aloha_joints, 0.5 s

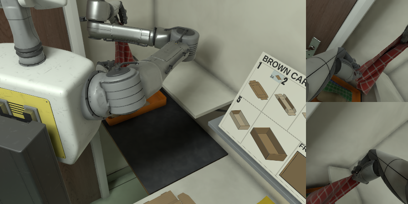R joints 79 29 -68 118 20 -104 77, 645 38 545, 47 -14 -87, 88 19 44, 0, tips 17 40 135, 26 54 136, 6 52 136, -11 51 131. L joints 11 -1 -47 106 -65 -83 145, 584 43 366, 93 -24 -26, -25 -97 0, 0, tips 17 -42 135, 25 -53 135, 7 -53 136, -11 -52 132. Torso joints 907. Base. Camera -462 -523 1108, 72 27 -64, 34 -94 -1
[0.200, -0.010, -0.823, 1.853, -1.141, -1.448, 2.528, 0.00, 0.017, -0.042, 0.135, 0.025, -0.053, 0.135, 0.007, -0.053, 0.136, -0.011, -0.052, 0.132, 1.383, 0.502, -1.182, 2.061, 0.352, -1.819, 1.340, 0.00, 0.017, 0.040, 0.135, 0.026, 0.054, 0.136, 0.006, 0.052, 0.136, -0.011, 0.051, 0.131, 0.907, 0.000, 0.000, 0.000]

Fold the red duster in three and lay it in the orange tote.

[0.176, 0.016, -0.837, 1.936, -1.117, -1.456, 2.426, 0.00, 0.019, -0.058, 0.129, 0.023, -0.045, 0.132, 0.006, -0.047, 0.133, -0.011, -0.051, 0.132, 1.378, 0.518, -1.175, 2.065, 0.363, -1.765, 1.306, 0.00, 0.019, 0.059, 0.129, 0.023, 0.043, 0.131, 0.006, 0.046, 0.133, -0.011, 0.051, 0.131, 0.907, 0.000, 0.000, 0.000]
